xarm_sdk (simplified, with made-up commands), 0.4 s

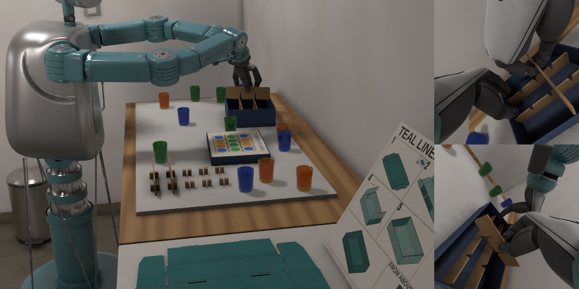R 670 -59 128, 28 -5 -96, 20 98 1, 0, tips 15 40 124, 20 53 126, 5 52 125. L 683 29 100, 2 0 -100, -99 10 -2, 37, tips 15 -21 125, 21 -73 126, 4 -73 126. Base. Camera 317 -1926 613, 12 93 -34, 99 -14 -3
right.set_servo_cartesian([670.5, -59.2, 127.5, 179.5, 16.6, 168.5])
right.set_gripper_position(0)
right.move_thumb(15.4, 39.7, 124.0)
right.move_index(20.4, 53.2, 125.6)
right.move_middle(4.6, 52.4, 125.1)
left.set_servo_cartesian([682.9, 29.1, 100.1, -178.8, -0.2, -95.6])
left.set_gripper_position(325)
left.move_thumb(14.6, -21.0, 124.7)
left.move_index(21.2, -72.8, 125.6)
left.move_middle(3.8, -72.7, 125.7)
base.move(0.0, 0.0, 0.0)

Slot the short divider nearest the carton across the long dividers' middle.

right.set_servo_cartesian([676.2, -46.2, 126.6, 179.4, 17.0, 168.4])
right.set_gripper_position(1)
right.move_thumb(16.5, 51.6, 119.9)
right.move_index(19.9, 44.6, 122.4)
right.move_middle(4.4, 48.2, 123.0)
left.set_servo_cartesian([682.9, 29.2, 100.3, -178.8, -0.2, -95.6])
left.move_thumb(14.7, -20.9, 124.7)
left.move_index(21.1, -72.9, 126.0)
left.move_middle(3.8, -72.8, 125.6)
